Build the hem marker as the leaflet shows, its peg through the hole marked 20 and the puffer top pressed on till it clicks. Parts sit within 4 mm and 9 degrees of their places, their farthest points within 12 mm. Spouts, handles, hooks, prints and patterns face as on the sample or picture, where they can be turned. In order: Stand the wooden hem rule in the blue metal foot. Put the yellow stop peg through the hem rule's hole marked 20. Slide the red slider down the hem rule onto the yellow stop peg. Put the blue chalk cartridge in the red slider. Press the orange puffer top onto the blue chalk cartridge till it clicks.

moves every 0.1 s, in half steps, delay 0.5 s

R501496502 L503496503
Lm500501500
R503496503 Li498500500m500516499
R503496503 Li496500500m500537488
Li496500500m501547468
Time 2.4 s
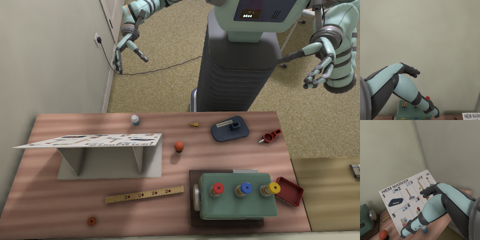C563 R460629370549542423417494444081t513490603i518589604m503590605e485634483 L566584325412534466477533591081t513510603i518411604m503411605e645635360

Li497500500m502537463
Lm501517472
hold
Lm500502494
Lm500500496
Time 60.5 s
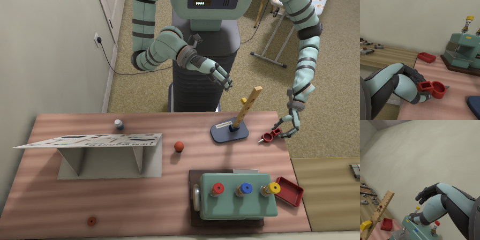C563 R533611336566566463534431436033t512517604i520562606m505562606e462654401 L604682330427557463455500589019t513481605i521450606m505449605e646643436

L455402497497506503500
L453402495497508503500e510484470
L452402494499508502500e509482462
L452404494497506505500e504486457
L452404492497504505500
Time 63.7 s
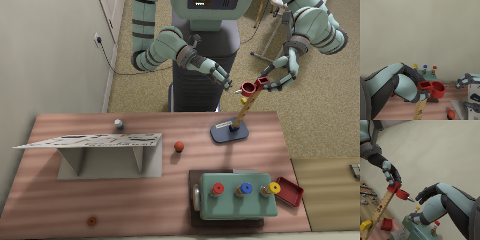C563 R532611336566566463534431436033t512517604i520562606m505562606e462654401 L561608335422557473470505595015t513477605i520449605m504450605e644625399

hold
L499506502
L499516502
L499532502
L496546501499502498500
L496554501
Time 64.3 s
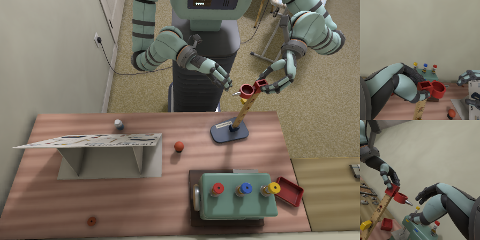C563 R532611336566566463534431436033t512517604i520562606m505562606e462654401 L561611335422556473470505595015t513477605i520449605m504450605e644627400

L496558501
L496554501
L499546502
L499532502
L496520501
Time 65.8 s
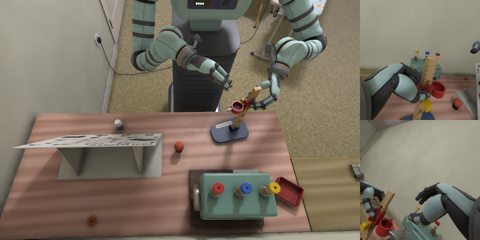C563 R532611336566566463534431436033t512517604i520562606m505562606e462654401 L560633335422557473471506596015t513477605i520449605m506450605e641640412

R409548488517522487500t500499500 L501496502t499502500i500497500m499497500
R406548493515524487500 L514496506t499508500i500491500m500489500
R405546497513524488500 L531498512500498500500i500489500m500488499
R404544502511524488500e480512565 L548516519t500505500m501490500
R404542506511524486500e486512565 L556536525499498502500
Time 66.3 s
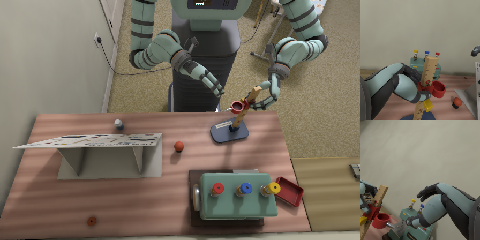C563 R523618333566564461517436425054t512506605i520572606m505572606e456658410 L560633335422558474472505596019t514480605i520447605m505448606e641639411

R405544510512524486500e488508564 L541546540499500502500
R403544512512526486500 L522548552500502500500t500499500
R402542515510528484500 L513540550
R403544517510528484500 L511530543
R406546520512528484500 L507520529
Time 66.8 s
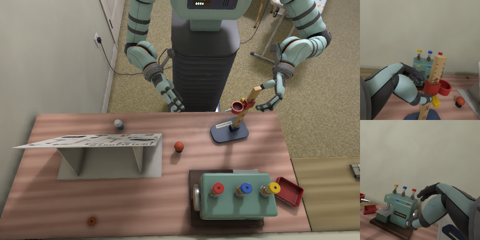C563 R496631331565561455492446416055t512505604i520573606m505573606e449661428 L568636338423558474471505596038t513487605i520436605m505436605e648637422

R406546522513528481500 L505512517
R409548525513530481500 L503504510
R414552526513530481500e522504539 L501500504499500498500
R418556527513528481500e524504532
R423562527516528483500e521502527
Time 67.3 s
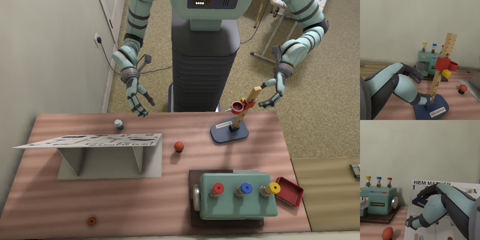C563 R470644334562557445463459417055t512505604i520573606m505573606e447662445 L574647349422557474472505596038t513486605i520435605m505435606e650639439

R430568525518528482500e520504519
R440574522518526482500e518504511
R458570515517520487500e502500508
R475560507516514491500e499498502
R492542500511508495500e505502494
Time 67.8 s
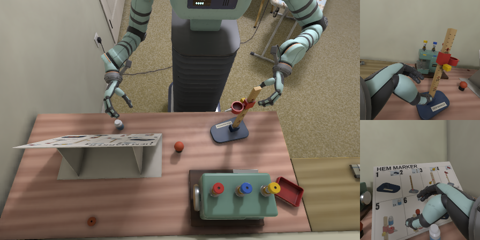C563 R445659341556554436436478426055t512505604i520573606m505573606e450662456 L575649351423558474472506596038t513486605i520435605m505435606e650639440

R503524495506504498500
R503510497
hold
hold
hold
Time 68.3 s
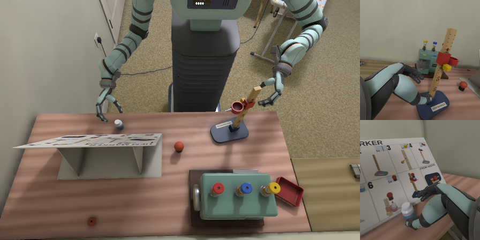C563 R433678345551556435422499438055t512505604i520573606m505573606e452662458 L575649351423558474472506596038t513486605i520435605m505435606e650639440

hold
R507492494t500505500i500496500m500495500
R512488484502500499500
R516494478t500505500i500496500m500495500e498502480
R520500477t500505500i500496500m500494500e491500484
R514504483t500504500i500495500m500494500 L499496502
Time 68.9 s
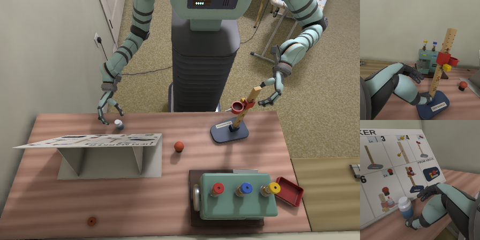C563 R433680344550557435421500438055t512505604i520573606m505573606e452663457 L575649351423558474472506596038t513486605i520435605m505435606e650639440

R508506491t500504500i500495500m500494500
R503502497t500504500i500494500m500494500
Rt500504500i500494500m500494500
Rt500504500i500494500m500494500
Rt500504500i500494500m500494500
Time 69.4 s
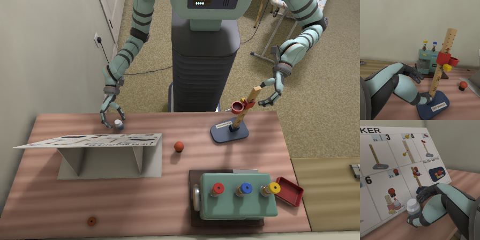C563 R437680339550558436421500438041t513512605i520566606m505565606e453663452 L575649351423558474472506596038t513486605i520435605m505435606e650639440

Rt500499500i500494500m500499500
Ri500493500
Rt500505499i499497499m500496498
Rt501514497i499496498m500493497
R502496501500498500500t502521495i498493497m500490496
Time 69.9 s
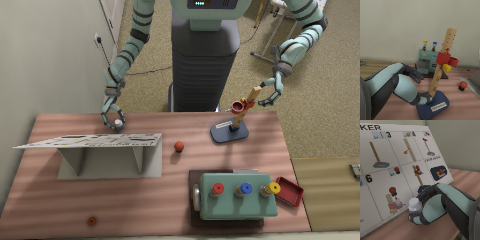C563 R438681338550558436421500438028t513516605i520558606m505557606e453663452 L575649351423558474472506596038t513486605i520435605m505435606e650639440

R513484500500496500500t502522494i499491497
R529470498499494498500t501521495m499490497
R554460492499490498500e500500494
R578454489499486498500e495498491
R587454491499482498500t502520495m500490496e502502485
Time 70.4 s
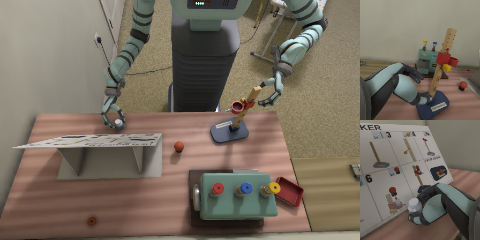C563 R438681338551558436422500438026t513517604i520555605m506555605e453663452 L575649351423558474472506596038t513486605i520435605m505435606e650639440

R591454491499480496500
R591452491499480496500e501502477
R590450494499482496500e490498474
R589450496499482496500
R587448497499480496500
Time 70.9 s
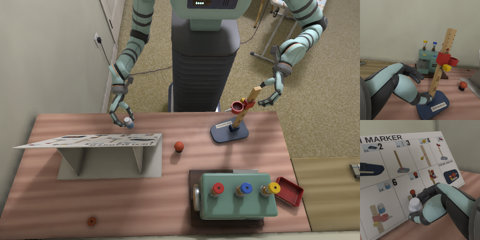C563 R455671336558557442429501430025t513518604i520555605m505555606e454664449 L575649351423558474472506596038t513486605i520435605m505435606e650639440

R587442497497480497500e499500456
R585440497498482499500e489496451
R582440501498482499500e503496447
R582438501497482497500e515496445
R582436501497482497500e501488435
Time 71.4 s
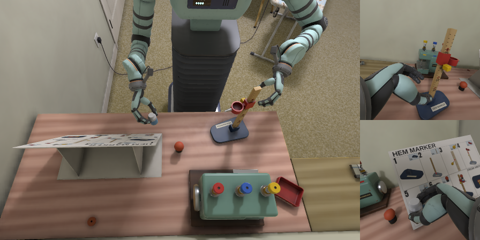C563 R480658334569555453442503419025t513517604i521555605m506555605e456665441 L575649351423558474472506596038t513486605i520435605m505435606e650639440

R580436503498482499500e506486429
R580438503498484501500e522484429
R582438502500484500500e516476422
R584438502500484500500e515468418
R585444499500484500500e515462416
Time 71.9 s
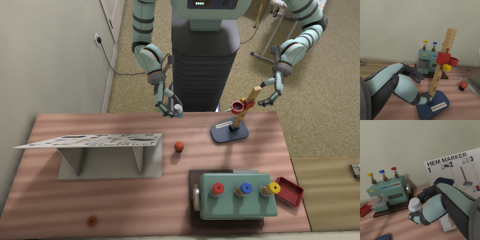C563 R504641334577552464456501410025t513517604i521555605m506555605e457663426 L575649351423558474472506596038t513486605i520435605m505435606e650639440

R589456496500484500500e524462422
R590468494502486501500e524458428
R579486491504490501500e516460441
R562500492502492501500e503464455
R538510495502494501500e499480475
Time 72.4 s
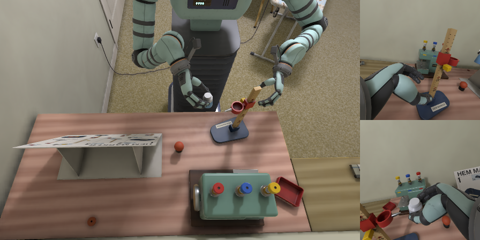C563 R528626334581553475470501404025t513517604i521555605m506555605e462656404 L575649351423558474472506596038t513486605i520435605m505435606e650639440

R516512497e500494494
R504508499
hold
hold
hold
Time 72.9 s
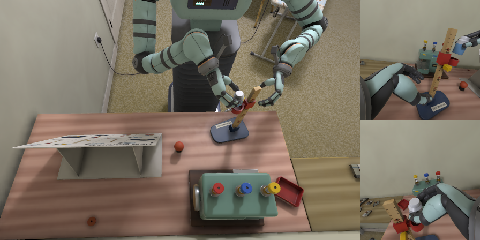C563 R548623332582555484479503402025t513517604i521555605m506555605e466646390 L575649351422558474472506596038t513486605i520435605m505435606e650639440

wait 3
R496500501500500508500
R496504501502500514500
R499506502501500510500
R499508502
R497508503
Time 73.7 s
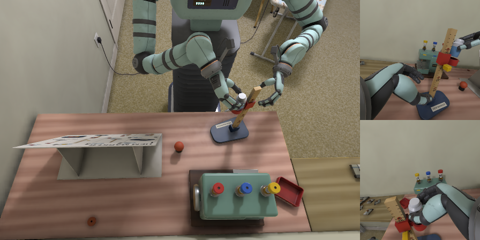C563 R548625332582555485480503402025t513517604i521555605m506555605e466647390 L575649351422558474472506596038t513486605i520435605m505435606e650639440

R497510503
R499512502
R499512502
R499508502
R499504502
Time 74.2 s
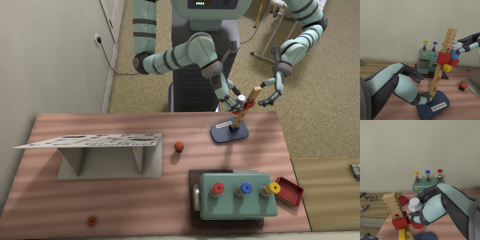C563 R548628332578561485479503402025t513517604i521555605m506555605e466646390 L575649351422558474472506596038t513486605i520435605m505435606e650639440

Rm499489495
R498500501
hold
hold
Rt501515497i499494498m499492497 L483510507501500502500t500502500i500498500m500498500
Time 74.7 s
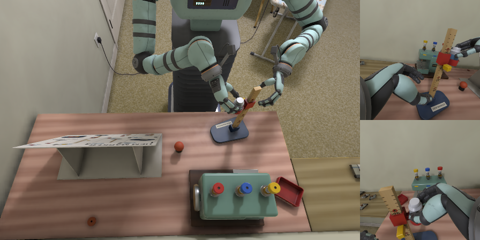C563 R548631332578561485479502402025t513517604i521555605m506555605e466647391 L575649351422558474472506596038t513486605i520435605m505435606e650639440

Rt500505499i500498499m500497499 L466526512502498506500t500508500i500492500m500493500
Rt500499500i500501500m500501500 L443540519504500505500t500513500i500488500m500488500
R495498504t500499500i500502500m500502500 L424550525506502505500
R481490506499498498500t500499500i500502500m500503500 L412548518506500505500
R464480505498496499500t500498500i500502500m500503500 L404542506505496503500
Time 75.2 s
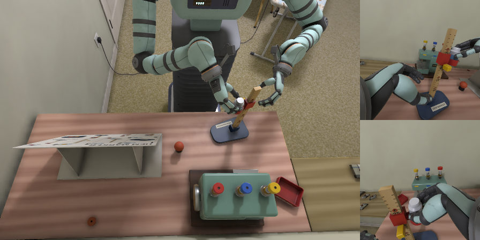C563 R548631332578561485480502402025t513517604i521555605m505555605e465647391 L574650351422557474472505596039t513486605i520435605m505435606e649640440

R442472494494494500500t500495500i500507500m500507500 L402534486504492501500
R421470482494494500500t499493500i500511500m500511500 L406528466504490499500e392546466
R413490474500500500500t499496500i499509500 L412524449503490497500e398532451
R414512472505506503500t499499500 L418520437503488497500e401518442
R428518476507508502500 L424518429501488498500e425502424
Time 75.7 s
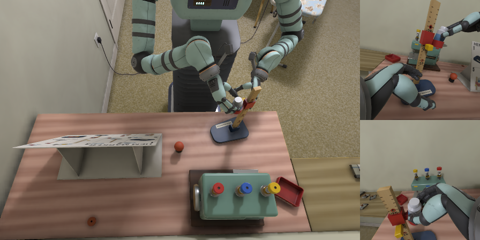C563 R545629332578560486481502402030t514515605i521557605m506558605e462647392 L553663355420554475470499596063t513499605i520423605m505423606e628657443

R442512482504506501500t500501500i500501500 L429520425499488498500e451488406
R459502489502502499500 L437520423499490498500e465478398
R475496493 L443518423497490497500e466470402
R489496497498498501500 L453516433498490499500e458472423
L462512444
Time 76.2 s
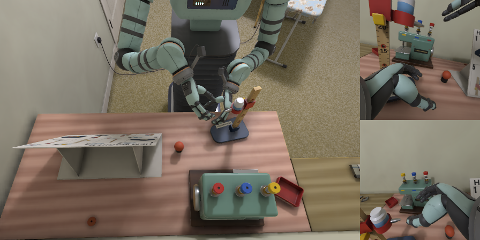C563 R523629325578561485480502402045t513510605i520567605m506568605e446644394 L529670340423556469461497592064t513499605i520423605m505423606e601664429

R503496503500500500500 L474506462499496498500
L485502479
L495500491
hold
hold
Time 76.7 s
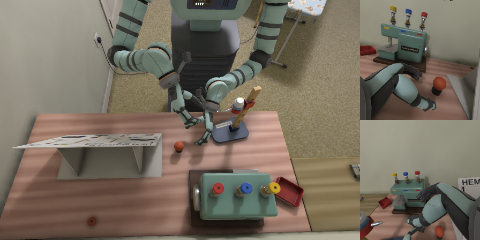C563 R516630323578561485480502402045t513510605i520568605m506568605e441643396 L513676321427557463454499589064t513499605i520423605m505423606e590658407

hold
hold
hold
hold
L504496501
R505498503
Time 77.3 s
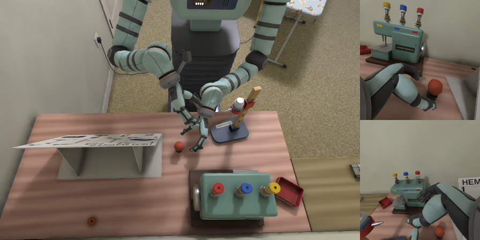C563 R516630323578561485480503402045t513510605i520568605m506568605e442643396 L511677318428558462453500588064t513499605i520423605m505423606e586657405

L504498501
L502498501
R501496502
hold
L495494497t500497500i500506500m500505500
L485492492
L476494489m500505500
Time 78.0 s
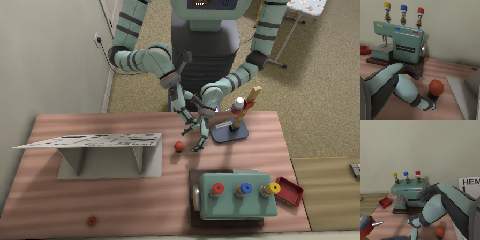C563 R517630323578561485480503402045t513510605i520568605m506568605e442643396 L511677317428558462453500588064t513499605i520423605m505423606e587657405

L468500485499498502500t500497500i500505500m500505500
L471504486t500497500i500505500m500505500e473482479
L481506493500500500500i500505500m500505500e487484479
L493504496t500497500i500505500m500505500e493490485
Lt500497500i500505500m500505500e498496492
Lt500497500i500505500m500506500
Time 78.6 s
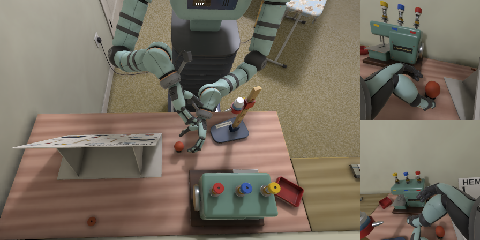C563 R516630323578561485480503402045t513510605i520568605m506568605e442643396 L507677315428557461453500588056t513497605i520429605m505428606e581655402

Lt500496500i500505500m500506500
Li500505500m500506500
Lt500496500i500505500m500506500
Lt500495500i500505500m500506500
Lt500500499i500505500m500501499
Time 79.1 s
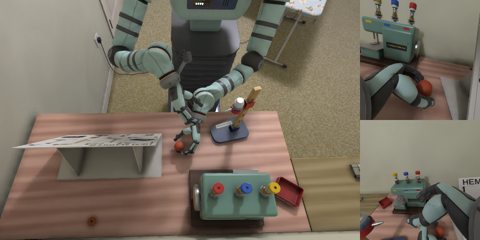C563 R516630323578561485480503402045t513510605i520568605m506568605e442643396 L503678313428557461452500588044t513493605i520437605m505436606e579653400

Li500505500m500500499
Lt500489499i499503499m500506498
Lt501478497i499506498m500510497
L505490509t501485498i499503498m500507498
L512480519t501484497i499506498m499508497
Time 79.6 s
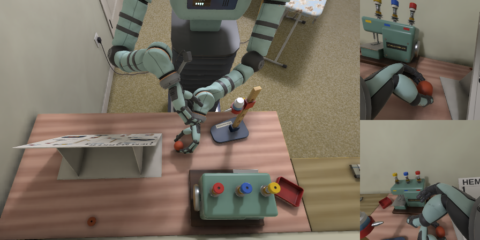C563 R516630323578561485480503402045t513510605i520568605m506568605e442643396 L503678313428557461452500588034t513489605i520443605m505443606e580653400

L524468537498502501500t501482497i499507498m499510497
L537460560498504501500t501481497i499508498m499510496
L543452573500506500500t501478496i499509498m500511496e556524542
L543442573500506500500t501476495i499510497m500513495e568510519
L539432568501506498500t502473493i498511496m500514494e570496496
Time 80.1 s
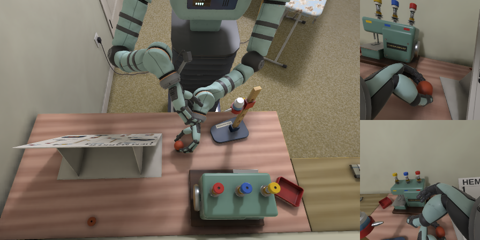C563 R516630323578561486480503402045t513510605i520568605m506568605e442643396 L504677314428557461452500588031t513488604i520444605m506443605e581654401

L535424561501506496500e550494493
L532416551501504496500e527498500
L532410543503504495500e508498498
L531406534502506493500e493496490
L532402524502506493500e495486470
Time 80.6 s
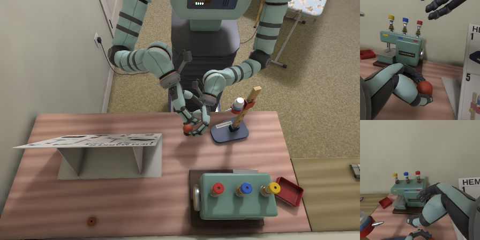C563 R516629323578561485480503402045t513510605i520568605m506568605e442643396 L514665331427557464456500590030t513487605i520445605m505444605e597658408

L534402515503504495500e496474451
L535402506501504496500e499464442
L539404497501506496500e504458436
L547406488501506498500e504458443
L556420477500506500500
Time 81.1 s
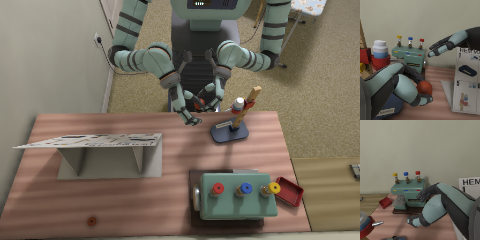C563 R516630323578561485480503402045t513510605i520568605m506568605e442643396 L523642343428562468460501592030t513487605i520445605m506444605e599657406

L565436466497506503500
L566462463495506506500
L559492468496504507500
L545510476498502507500
L526514488
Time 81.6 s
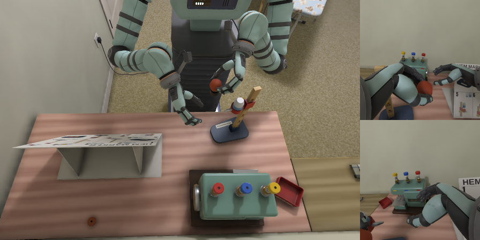C563 R516630323578561485480503402045t513510605i520568605m506568605e442643396 L534616341429564472465501594030t513487605i520445605m506444605e600647391

L511510497498500501500
L502504499498500501500
hold
hold
Lt501474493i499511497
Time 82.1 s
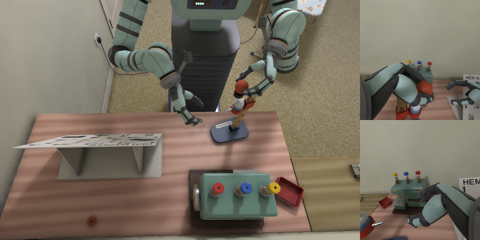C563 R517630323578561485480503402045t513510605i520568605m506568605e442643396 L549612333424560474469501595030t513487605i520445605m506444605e611646394

hold
hold
hold
hold
hold
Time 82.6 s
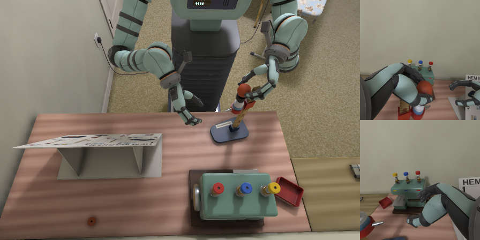C563 R517630323578561485480503402045t513510605i520568605m506568605e442643396 L550613332424560474469502595030t513487604i520445605m506444605e611647395

L499498504
hold
hold
hold
hold
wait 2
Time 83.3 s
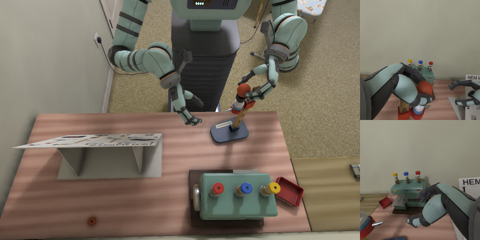C563 R517630323578561485480503402045t513510605i520568605m506568605e442643396 L549613332424560474469502595030t513487604i520445605m506444605e611647395

L501500498506500498500
L502504493510500499500
L500506494508500500500
L502508499
L501508502
L501508504
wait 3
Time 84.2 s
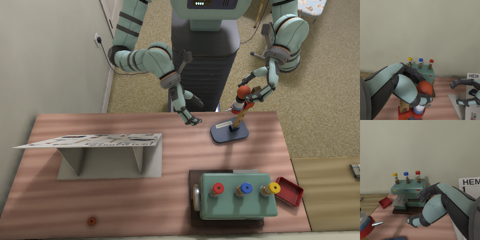C563 R517630323578561485480503402045t513510605i520568605m506568605e442643396 L550615331425562477469497595030t513487604i520445605m506444605e611646394

L502504501t502469491i498513496m499517492
L506510500t502468491
L504512501t502468490
L502514501i498514495
L502518501
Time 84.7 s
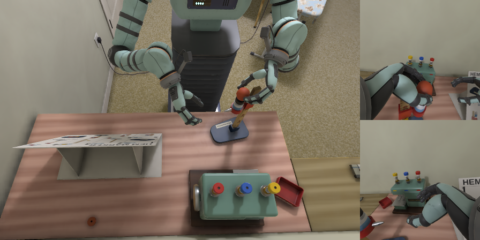C563 R517630323578561485480503402045t513510605i520568605m506568605e442643396 L550617331425562477469497595030t513487604i520445605m506444605e612647395

L502520499
L502518499t499468490i496515495m498515494
hold
L504514499
hold
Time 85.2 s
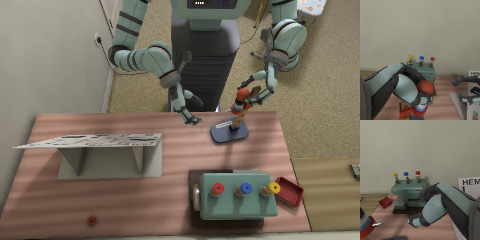C563 R516629323578561485480503402045t513510605i520568605m506568605e442643396 L550619331424561477469498595030t516487604i522445605m506444605e612648397

hold
L504502499t497471492i496514496m499514495
L504490499t496475494i497512496m499512496
L504486499t497478495i497510497m499510496
L504484501t497480496i498509497m500510496
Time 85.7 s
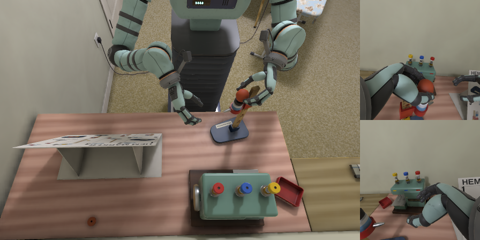C563 R516630323578561485480503402045t513510605i520568605m506568605e442643396 L550620331424561477469498595029t519486604i522444605m506445605e612649398

Lt498482497i498508498m500509497
L500492506t500483497i499507498
Lt501483497m500508497
Lt501484497i499506498
Li499506499
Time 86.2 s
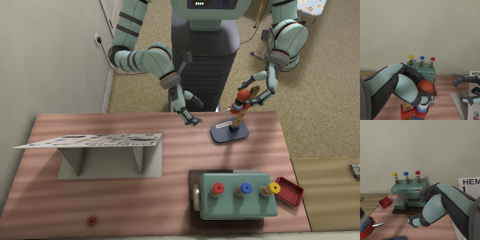C563 R517630323578561486480503402045t513510605i520568605m506568605e442643396 L551618330425562477469497595030t516487604i520444605m504444605e613647395

Lt501485498
hold
hold
L497500503498500494500t501478495i499510497m500511495
L492504502497500489500t502473493i498512496m500514494
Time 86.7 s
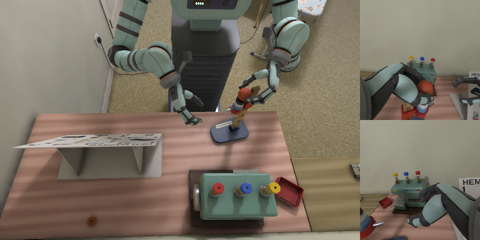C563 R517629323578561485480503402045t513510605i520568605m506568605e442643396 L551617331425562477469497595031t516487605i520444605m505444606e613647395

L492508502498500488500t502470492i498514496m500516494
L495510504499500490500
L502512501
L508514500
L508514500
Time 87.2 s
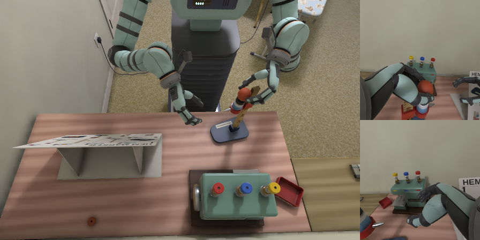C563 R517630323578561485480503402045t513510605i520568605m506568605e442643396 L551617331427564477469499595030t516487605i520444605m505444605e612646395

Lt496471492i497515495m499514494
L502502499
L502494499
L500494500
hold
